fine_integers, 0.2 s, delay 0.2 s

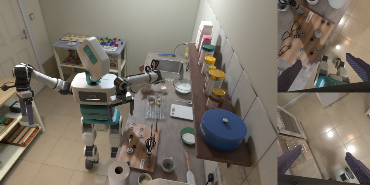R 487 -280 409, 34 0 -94, -66 -71 -25, 128. L 354 236 330, 0 0 -100, 47 -88 0, 128. Base. Camera 1213 342 1193, -79 0 -61, -3 100 4
48675,-28008,40909,-27383,11373,-4841,12800,35404,23570,32985,-30473,-7601,-25,12800,0,0,0

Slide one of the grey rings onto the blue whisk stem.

48674,-28009,40911,-27383,11373,-4842,12800,34438,24981,30085,-30299,-8264,-25,8800,0,5,3
